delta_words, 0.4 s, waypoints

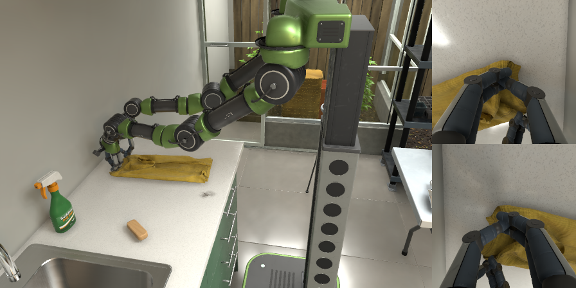R -449 821 1368, 0 100 1, 98 0 19, 0, tips 0 4 140, 12 -3 142, -12 -4 141. L -471 821 1254, -1 100 0, -80 0 60, 0, tips 0 -4 140, 12 4 142, -12 4 141. Base. Camera 994, -2 50 87, 100 5 0

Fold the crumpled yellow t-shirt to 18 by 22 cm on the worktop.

R left 7 up 1 near 2 tipright 1 open 19t500475505i500524505m500524505 L left 5 up 1 away 6 tipright 1 open 18t500525505i500476505m500476505 B500500500
